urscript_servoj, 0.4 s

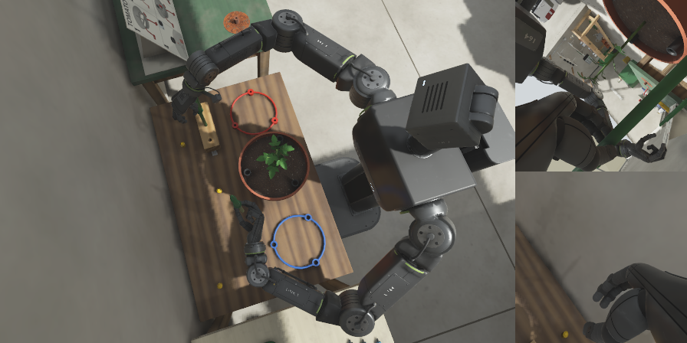R joints 81 63 -70 88 80 -65 9, 599 -347 391, 0 0 -100, 96 27 0, 26, tips 13 20 104, 20 59 105, 5 58 105, -8 34 56, -18 33 50. L joints 54 36 -61 87 -28 57 -1, 520 -12 389, 46 -89 9, 89 46 1, 9, tips 13 -26 104, 20 -49 105, 6 -48 105, -8 -36 47, -18 -35 43. Torso joints 689. Base. Camera 495 106 1267, -6 -23 -97, -96 29 -1
servoj([1.4059, 1.1059, -1.2135, 1.5395, 1.3952, -1.1356, 0.1529]) # right
rq_move(173) # right
set_thumb([0.013, 0.020, 0.104]) # right
set_index([0.020, 0.059, 0.105]) # right
set_middle([0.005, 0.058, 0.105]) # right
set_ring([-0.008, 0.034, 0.056]) # right
set_little([-0.018, 0.033, 0.050]) # right
servoj([0.9339, 0.6236, -1.0569, 1.5227, -0.4819, 0.9919, -0.0205]) # left
rq_move(225) # left
set_thumb([0.013, -0.026, 0.104]) # left
set_index([0.020, -0.049, 0.105]) # left
set_middle([0.006, -0.048, 0.105]) # left
set_ring([-0.008, -0.036, 0.047]) # left
set_little([-0.018, -0.035, 0.043]) # left
set_torso([0.689])
set_base([0.000, 0.000, 0.0000])

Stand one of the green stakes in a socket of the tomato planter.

rq_move(175) # right
set_ring([-0.008, 0.034, 0.055]) # right
set_little([-0.018, 0.033, 0.049]) # right
servoj([0.9388, 0.4645, -1.1586, 1.6559, -0.5882, 0.7380, 0.0392]) # left
rq_move(255) # left
set_thumb([0.014, -0.044, 0.098]) # left
set_index([0.018, -0.041, 0.102]) # left
set_middle([0.005, -0.038, 0.100]) # left
set_base([0.000, 0.000, -0.0003])
